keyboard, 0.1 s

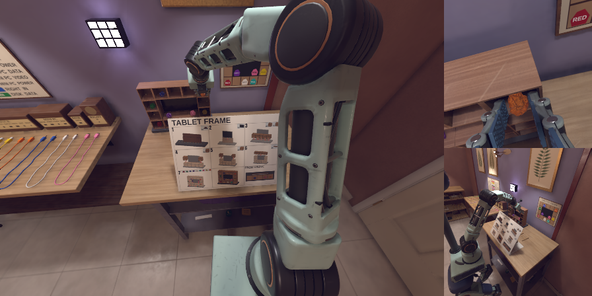R -94 356 682, -9 73 68, 99 0 13, 31. Base. Camera 587, 0 74 67, 100 0 0

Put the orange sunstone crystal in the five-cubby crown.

> d1 r1 s7 k1
